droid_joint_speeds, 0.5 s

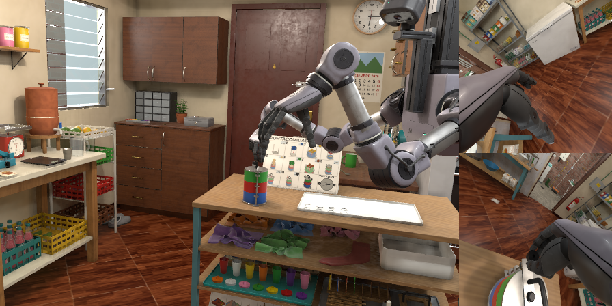R joints 43 35 73 65 -102 -58, 576 -443 1006, 0 1 -100, 50 87 1, 18, tips 15 30 124, 22 64 125, 5 61 125, -12 43 55, -28 40 51. L joints 57 26 95 27 -115 2, 593 425 1214, 0 0 -100, -100 0 0, 96, tips 15 12 123, 26 -105 124, 5 -106 125, -16 -106 122, -40 -102 103. Torso joints 789. Base. Camera 742 1395 1357, -1 -98 -18, -100 1 4

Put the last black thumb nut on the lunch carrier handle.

[0.01, -0.04, -0.10, -0.06, 0.06, -0.08, 0.97, -0.001, -0.015, 0.006, 0.000, 0.008, 0.002, 0.000, 0.007, 0.002, 0.000, 0.000, 0.000, 0.000, 0.000, 0.000, 0.00, 0.00, 0.00, 0.00, 0.00, 0.00, 0.00, 0.000, 0.000, 0.000, 0.000, 0.000, 0.000, 0.000, 0.000, 0.000, 0.000, 0.000, 0.000, 0.000, 0.000, 0.000, 0.000, 0.000, 0.000, 0.000]
